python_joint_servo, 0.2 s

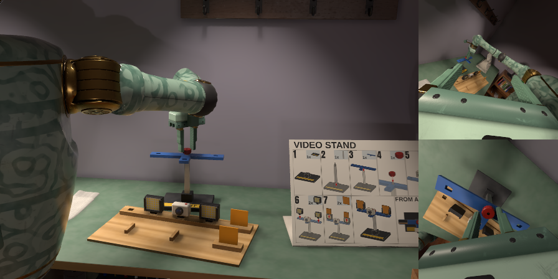R joints 72 54 -64 62 111 -110 -167, 530 -483 200, 0 1 -100, 45 -89 -1, 35. L joints 53 49 -31 119 -72 60 -32, 407 82 486, 3 -99 -10, -92 -7 39, 110. Torso joints 400. Camera -889 -308 626, 95 -17 -27, -17 -99 1
right.servo_j([1.251, 0.947, -1.111, 1.081, 1.935, -1.919, -2.912])
right.gripper.move(0.035)
left.servo_j([0.925, 0.850, -0.547, 2.074, -1.250, 1.048, -0.561])
left.gripper.move(0.110)
torso.move(0.400)

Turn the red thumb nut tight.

right.servo_j([1.250, 0.947, -1.109, 1.079, 1.938, -1.918, -2.914])
